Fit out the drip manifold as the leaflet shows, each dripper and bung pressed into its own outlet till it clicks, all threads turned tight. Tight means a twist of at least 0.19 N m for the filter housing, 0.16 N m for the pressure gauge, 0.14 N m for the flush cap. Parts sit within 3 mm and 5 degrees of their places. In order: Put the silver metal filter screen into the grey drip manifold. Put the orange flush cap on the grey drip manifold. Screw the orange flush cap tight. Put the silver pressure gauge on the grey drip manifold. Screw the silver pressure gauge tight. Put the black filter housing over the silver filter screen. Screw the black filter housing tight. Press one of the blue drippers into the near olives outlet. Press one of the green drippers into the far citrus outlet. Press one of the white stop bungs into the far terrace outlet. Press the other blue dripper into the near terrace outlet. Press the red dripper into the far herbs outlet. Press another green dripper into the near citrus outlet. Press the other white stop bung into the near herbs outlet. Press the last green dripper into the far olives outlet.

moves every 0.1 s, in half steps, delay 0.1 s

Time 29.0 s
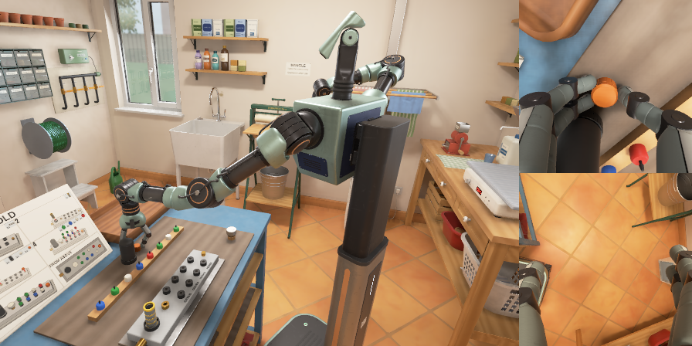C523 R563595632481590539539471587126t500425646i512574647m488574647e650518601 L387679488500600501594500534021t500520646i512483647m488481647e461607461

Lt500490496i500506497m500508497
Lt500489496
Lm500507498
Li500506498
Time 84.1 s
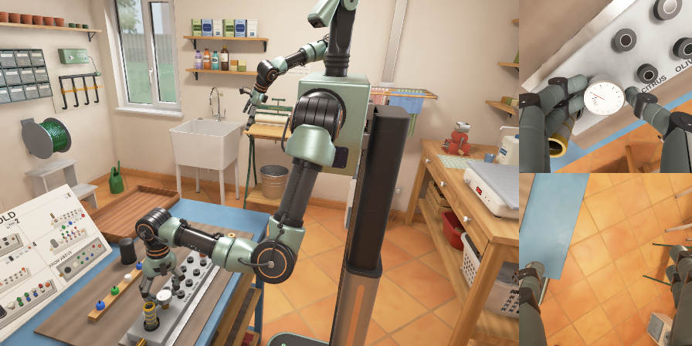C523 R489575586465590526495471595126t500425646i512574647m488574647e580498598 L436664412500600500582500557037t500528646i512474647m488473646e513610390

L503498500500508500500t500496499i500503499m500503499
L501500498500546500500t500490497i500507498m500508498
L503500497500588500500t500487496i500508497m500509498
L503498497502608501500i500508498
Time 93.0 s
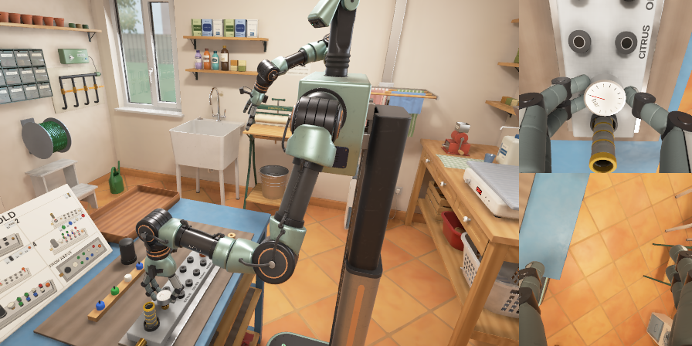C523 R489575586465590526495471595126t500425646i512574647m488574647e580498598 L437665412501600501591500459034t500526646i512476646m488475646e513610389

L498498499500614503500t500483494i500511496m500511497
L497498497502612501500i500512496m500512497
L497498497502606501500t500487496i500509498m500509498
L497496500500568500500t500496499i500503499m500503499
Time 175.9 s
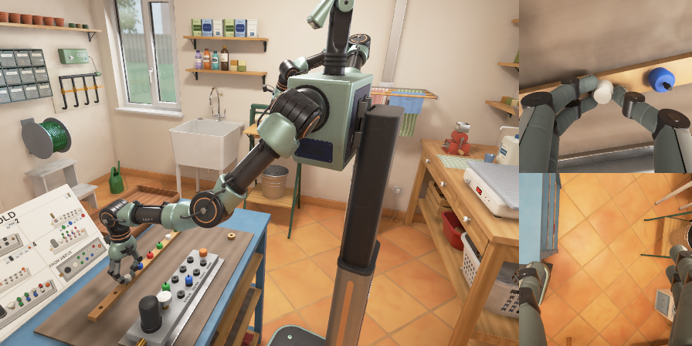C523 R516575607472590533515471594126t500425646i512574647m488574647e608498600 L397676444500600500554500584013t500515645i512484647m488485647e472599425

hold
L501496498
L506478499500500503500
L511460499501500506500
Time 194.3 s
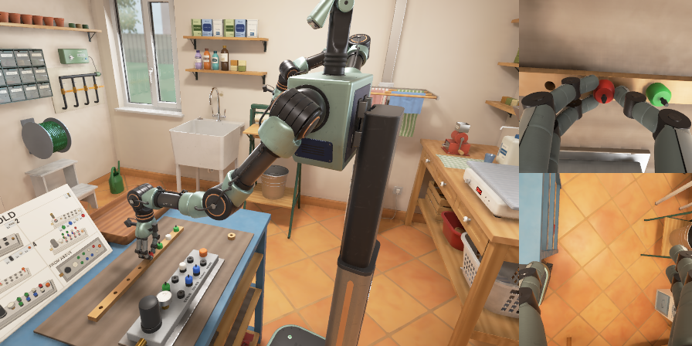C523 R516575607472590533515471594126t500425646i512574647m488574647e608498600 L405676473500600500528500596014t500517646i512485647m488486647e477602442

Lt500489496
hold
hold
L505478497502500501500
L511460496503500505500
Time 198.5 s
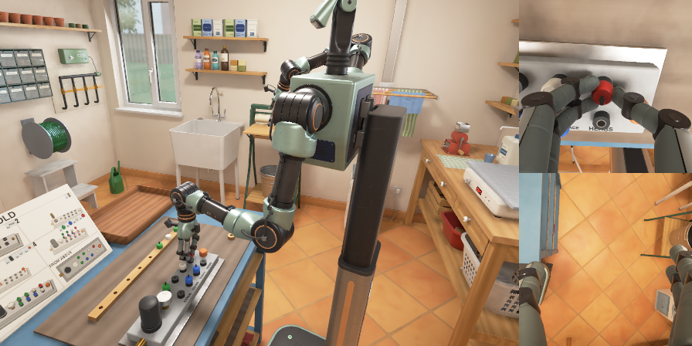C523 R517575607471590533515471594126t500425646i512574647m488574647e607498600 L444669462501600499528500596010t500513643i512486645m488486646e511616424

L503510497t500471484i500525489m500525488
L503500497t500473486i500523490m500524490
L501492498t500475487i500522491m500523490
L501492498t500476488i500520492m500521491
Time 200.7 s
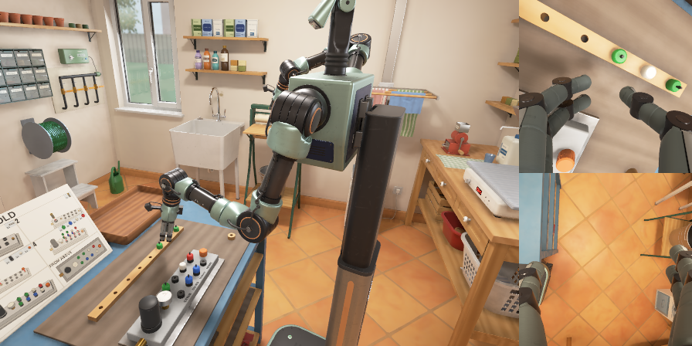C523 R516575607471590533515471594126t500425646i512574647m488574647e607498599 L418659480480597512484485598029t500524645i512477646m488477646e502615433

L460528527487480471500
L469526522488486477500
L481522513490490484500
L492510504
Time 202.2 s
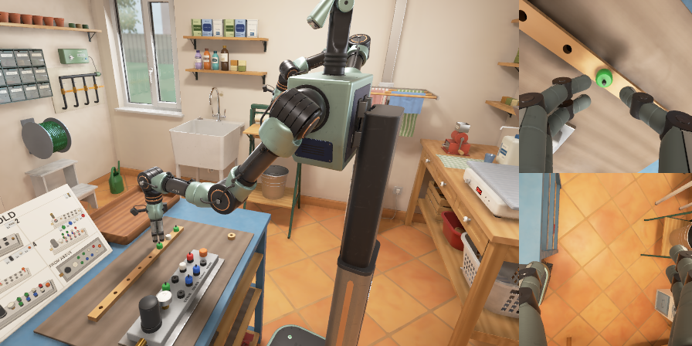C523 R516575607472590533515471594126t500425646i512574647m488574647e608498600 L409666487500600500468500595029t500524645i512477646m488477646e480602450

L501536498
L501534498t500498500i500502500m500502500
L501526498
L501516498
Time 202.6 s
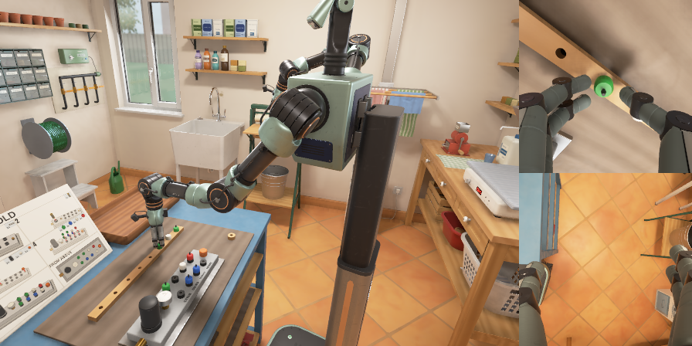C523 R516575607471590533515471594126t500425646i512574647m488574647e608498600 L409673487500600500468500595029t500523645i512477646m488477646e479601451

L501508498t500497500i500502500m500502500
Lt500501500i500499500m500499500
L503498497t500501500i500500501m500500501
Lt500497500i500503500m500503500
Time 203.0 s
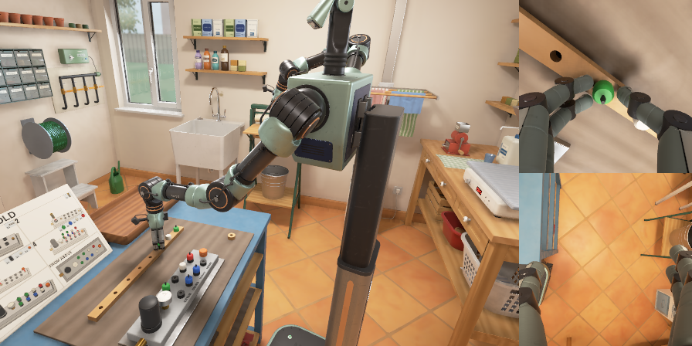C523 R516575607472590533515471594126t500425646i512574647m488574647e608498600 L409676487500600500468500595024t500521645i512479646m488479646e479601451

Li500504500m500505500
Li500505500m500505500
Lt500496500i500505500m500505500
Lt500496500i500505500m500505500
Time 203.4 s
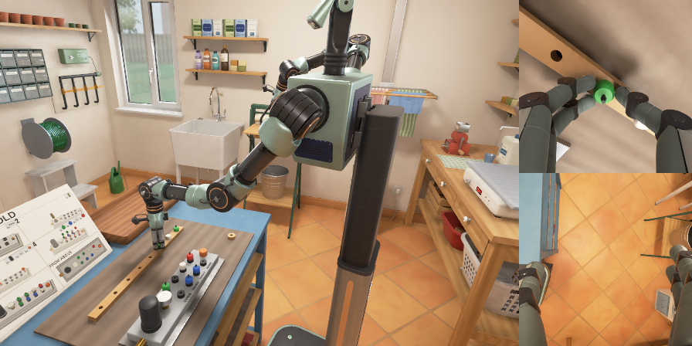C523 R516575607471590533515471594126t500425646i512574647m488574647e608498600 L409676487500600500468500595019t500518645i512482646m488482647e479601451

Lt500501500i500505500m500505500
Lt500497499i500502499m500503499
Lt500493497i500505498m500505498
Lt500488496i500506497m500507497
Lt500489496
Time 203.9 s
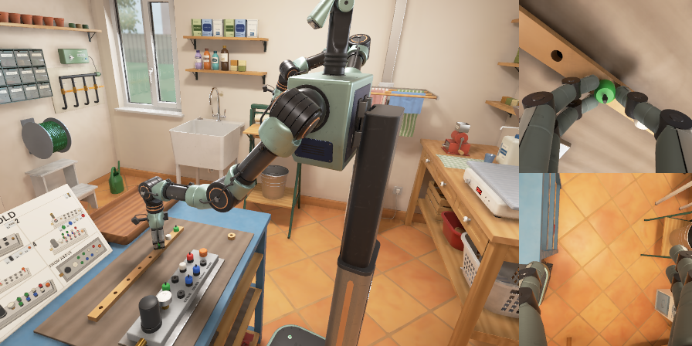C523 R516575607471590533515471594126t500425646i512574647m488574647e608498600 L409676487500600500468500595015t500518645i512485647m488485647e479601451

Lt500489496i500507497m500508497
Li500508497
hold
L501494498
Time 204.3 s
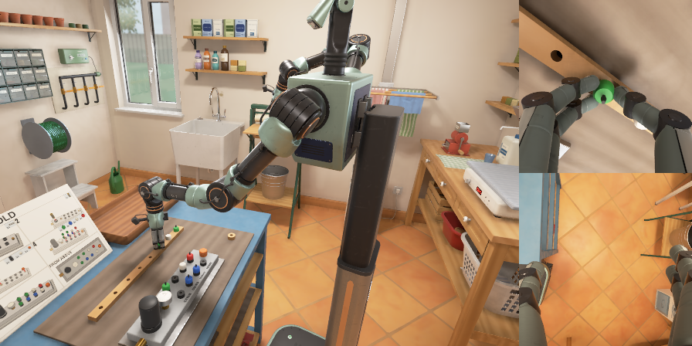C523 R516575607472590533515471594126t500425646i512574647m488574647e608498600 L409676487500600500468500595014t500516645i512486646m488485647e479601451

L503478497
L505464491502500501500
L514466473504500511500
L527476455508500519500
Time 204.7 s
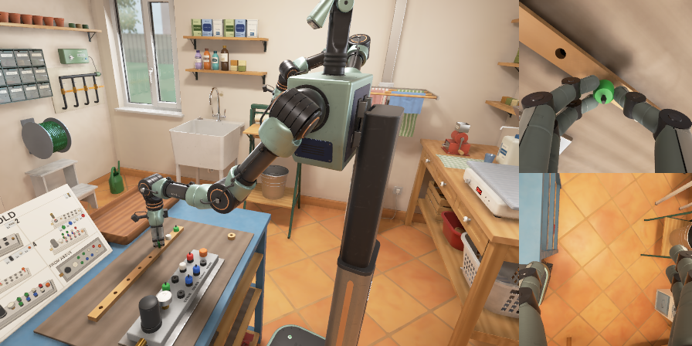C523 R516575607472590533515471594126t500425646i512574647m488574647e608498600 L409672486499600500468499595014t500516645i512486646m488485647e480602450

L536482439511500527500
L540480432515500535500
L544480427515500538500
L546480421514500537500
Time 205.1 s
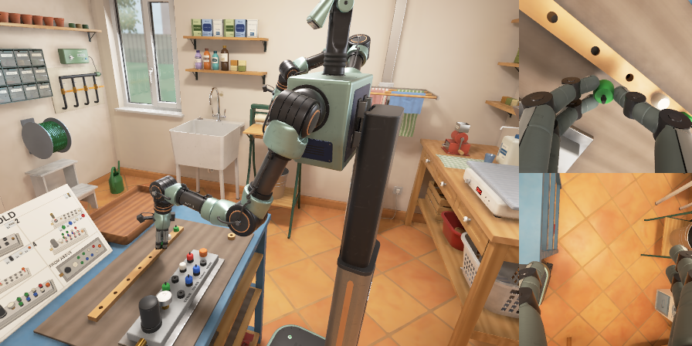C523 R516575607471590532515471594126t500425646i512574647m488574647e608498600 L415667476480598508469486594014t500516645i512486646m488485647e498613434

L551480412513500531500
L553478406509500523500
L557478402504500508500
L555478401496500489500
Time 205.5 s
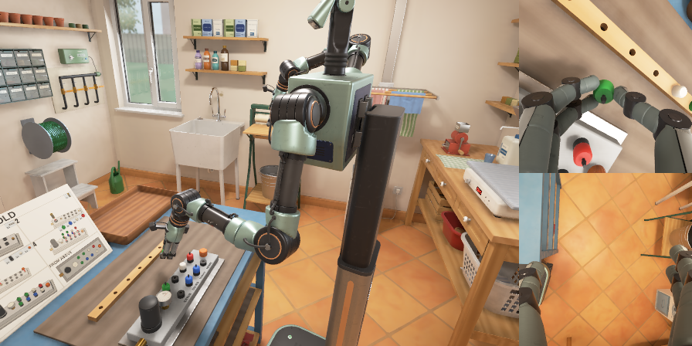C523 R516575607471590533515471594126t500425646i512574647m488574647e607498600 L425663458459590516474471592013t500516645i512486646m488485647e516613405

L551480402490500471500
L547484407484500459500
L544486412483500455500
L538490425483500458500
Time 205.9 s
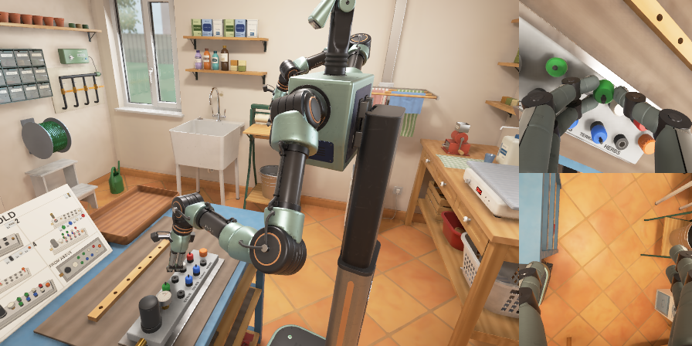C523 R516575607471590533515471594126t500425646i512574647m488574647e607498599 L437659438474596511471482594013t500516645i512486646m488485647e511597378

L532496438487500466500
L525500453491500477500
L518500468494500488500
hold
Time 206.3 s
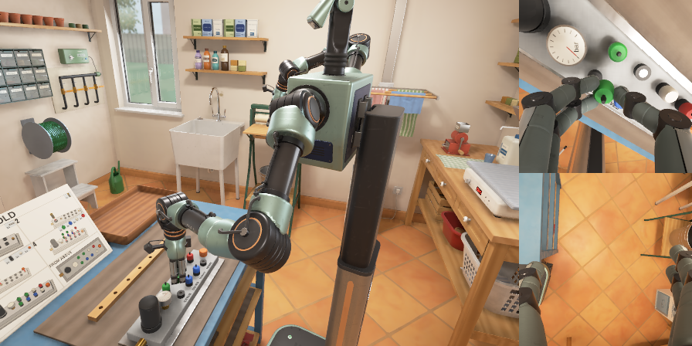C523 R516575607472590533515471594126t500425646i512574647m488574647e607498599 L444658424498600501468498595013t500516645i512486646m488485647e503586370

L503498497498500499500
hold
hold
hold
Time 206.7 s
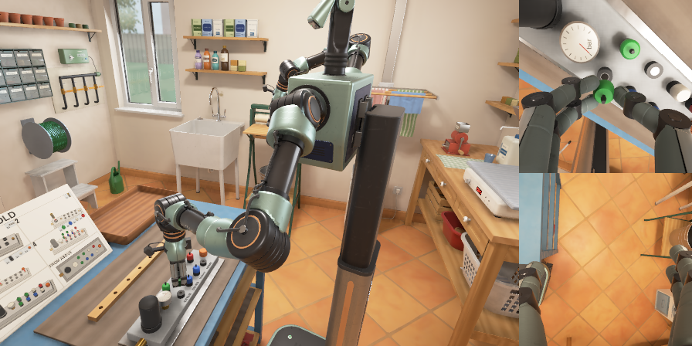C523 R516575607471590533515471594126t500425646i512574647m488574647e607498599 L445658423500600500468500595013t500516645i512486646m488485647e502585369

hold
L503510500t500486494i500510496m500512495
L503522500501500498500t500473486i500521491m500522490
L503528500t500461473i500532483m500533481
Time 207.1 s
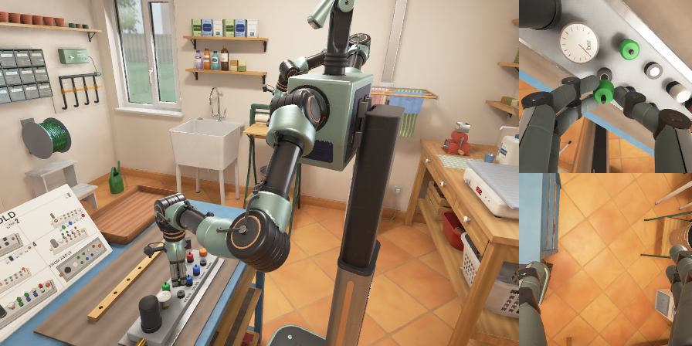C523 R516575607472590533515471594126t500425646i512574647m488574647e607498599 L445659423500600500468500595013t500516645i512486646m488486647e503586370

L503524500t500461472i500533482m500534480
L503522500t500461472
L503520500t500462473
L502520501i500533481
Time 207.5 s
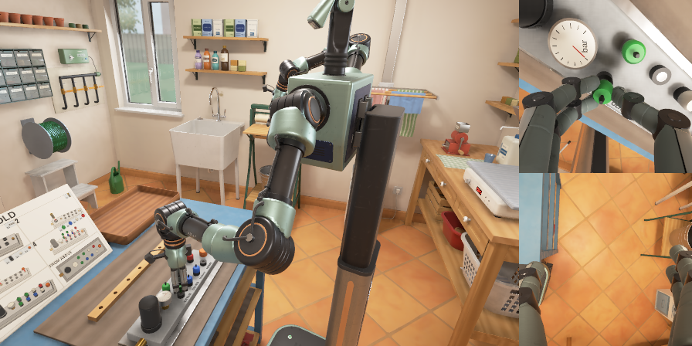C523 R516575607472590533515471594126t500425646i512574647m488574647e607498599 L445665423501600500468500595010t500513644i512486646m488486646e505591374

L502520501
L502520501
L504522501
L506528499
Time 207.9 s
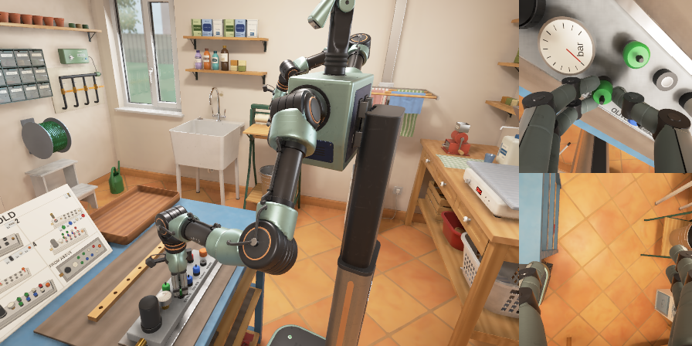C523 R516575607471590533515471594126t500425646i512574647m488574647e607498599 L445668423501600500468500595010t500513644i512486646m488486646e507594377

L506532499
L506532499
Lt500465476i500532483m500532483
L504520498t500469481i500529486m500530486
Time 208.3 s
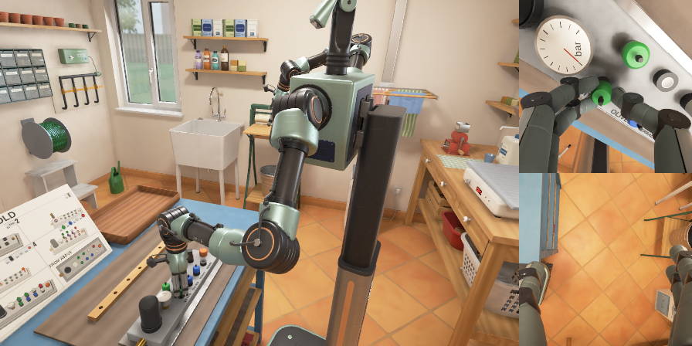C523 R517575607471590533515471594126t500425646i512574647m488574647e607498600 L445669423500600499469501595010t500512643i512485645m488485646e508596378

L504510498503498497500t500471483i500528488m500528487
L501500498t500472484i500527488m500527488
L501492498t500473485i500526489m500526488
L501492498t500474486i500524490m500525489
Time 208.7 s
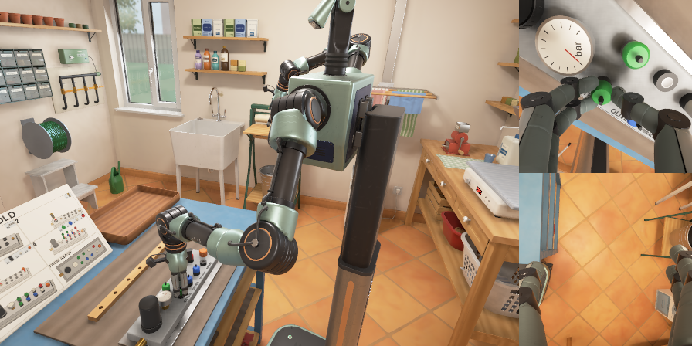C523 R516575607472590533515471594126t500425646i512574647m488574647e607498599 L445668423501600499468501595011t500513643i512485646m488485646e507595377

Lt500475487i500522491m500522490
Lt500477489i500519492m500520492
Lt500480490i500517493m500517493
Lt500485493i500512495m500513495
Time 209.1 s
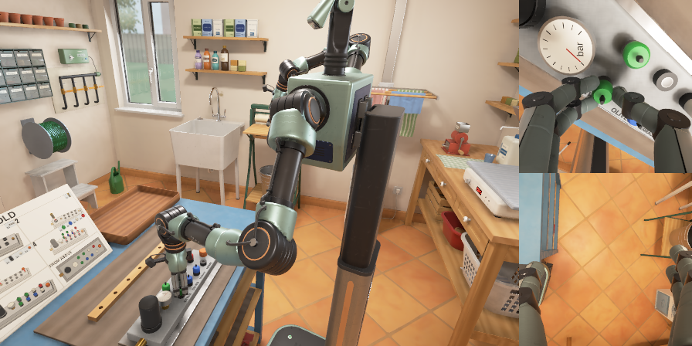C523 R516575607472590533515470594126t500425646i512574647m488574647e607498599 L445668423501600500468501595011t500514644i512486646m488486646e507594376

Lt500495498i500504499m500504499
L502496501t500501500i500499500m500499500
Lt500502500i500498500m500498500
L500492500t500503499i500497499m500497499
L500474500502500501500t500504499i500497499m500497499
L499454504502502504500t500506500i500494499m500494499
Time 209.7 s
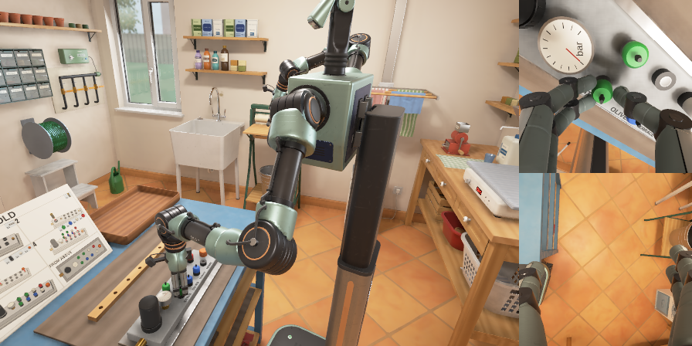C523 R516575607472590533515470594126t500425646i512574647m488574647e607498599 L445667423501600500468500595018t500517644i512482647m488482647e507594376

L494436521506506515500t500505501i500495500
L488428540511510527500t500504501m500497500
L481432564517514537500t500502501i500499501
L476446583518518541500
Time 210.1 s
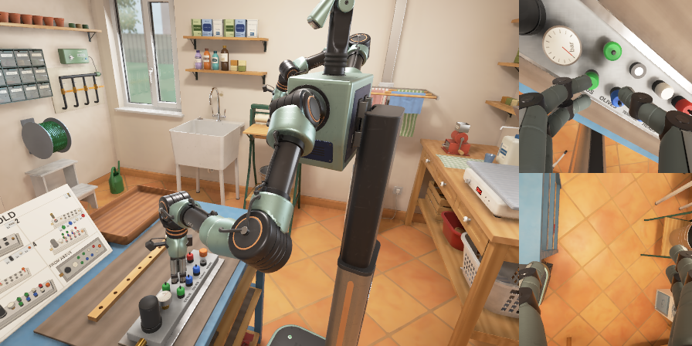C523 R516575607472590533515470594126t500425646i512574647m488574647e607498599 L443655428490599504472493596028t500523645i512477646m488477646e502584368

L469464591514520540500
L469482586509518533500
L469496586504518527500
L466506586501518521500
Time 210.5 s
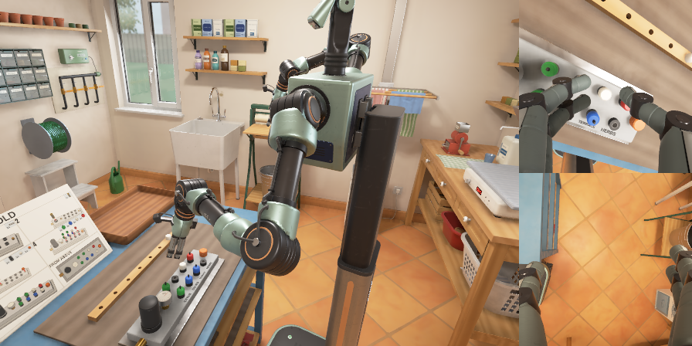C523 R516575607472590533515470594126t500425646i512574647m488574647e607498599 L436647446465592517490478597030t500524645i512477647m488477646e510596378

L465512590496520512500
L462520598490522502500
L461526602485522493500
L459532604481522482500
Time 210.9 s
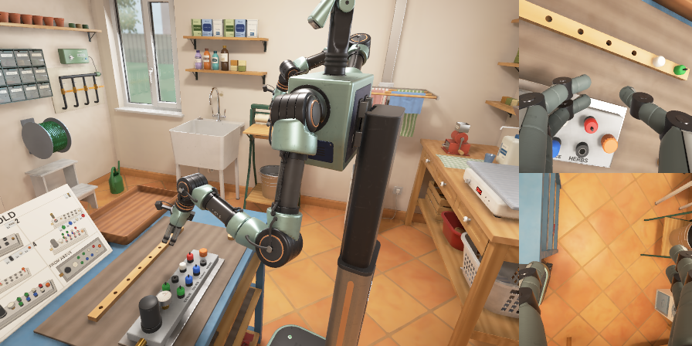C523 R516575607472590533515470594126t500425646i512574647m488574647e607498599 L428649466460589520506480598030t500524645i512477647m488477646e515614410

L461534595477520474500
L465534585478518469500
L467534579481516469500
L473534565484512472500
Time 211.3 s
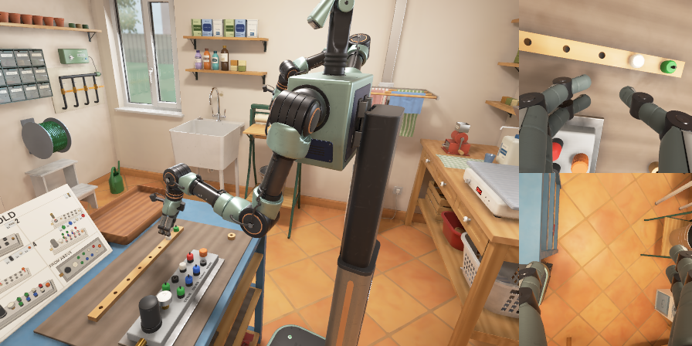C523 R516575608472590533515471594126t500425646i512574647m488574647e607498599 L420657486479597511518493598030t500524645i512477647m488477646e501613442

L479532555486510476500
L483526543491508482500
L486520533494504488500
L495512516
